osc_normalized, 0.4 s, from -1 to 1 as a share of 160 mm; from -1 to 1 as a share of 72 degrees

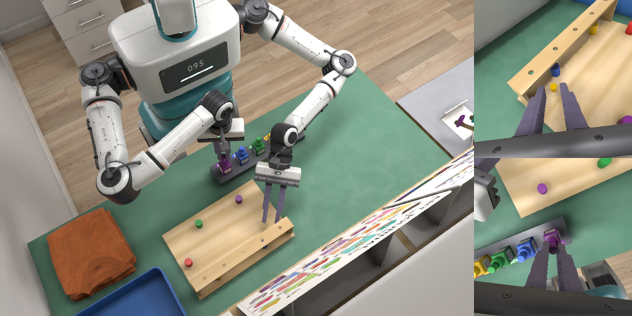R 308 -20 131, 0 0 -100, -48 -87 0, 14. L 533 8 53, 55 -50 -67, -67 -74 0, 26. Base. Camera 836 -251 1178, -42 22 -88, 51 86 -3

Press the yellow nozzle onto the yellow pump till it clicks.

[-0.005, 0.010, -0.081, 0.000, 0.000, 0.000, 1.00, 0.106, -0.093, -0.123, 0.000, 0.000, 0.000, 0.60, 0.000, 0.000, 0.000]
